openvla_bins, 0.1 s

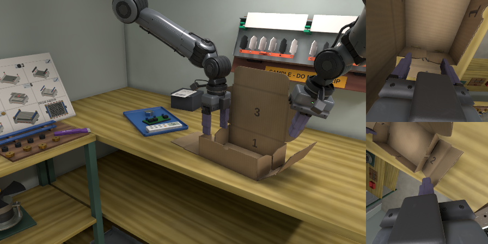R 296 23 922, -26 77 58, 96 28 6, 0. L 111 19 1182, 0 94 35, -73 24 -64, 77. Base. Camera 512, 0 -94 -35

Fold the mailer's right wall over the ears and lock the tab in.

138 132 124 127 137 138 1 128 128 128 128 128 128 209 128 128 128
